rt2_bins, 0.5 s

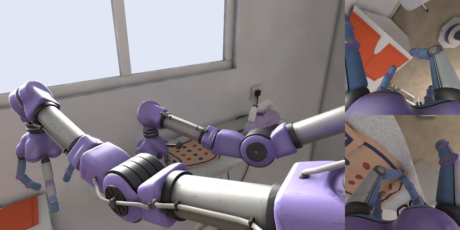R 711 -49 904, -5 2 -100, 31 95 1, 0, tips 0 -14 174, 116 0 177, 0 5 171, -122 0 174. L 800 300 1043, 7 0 -100, -35 -94 -3, 60, tips 0 40 179, 145 0 158, 0 -39 179, -145 0 158. Camera 91 510 1491, 63 -69 -36, -75 -66 -4

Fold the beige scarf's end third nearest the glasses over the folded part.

0 109 68 180 129 99 128 255 128 129 128 128 128 128 128 128 128 132 128 129 128 128 128 128 128 128 176 128 128 128 128 128 128 128 128 128 128 128 128
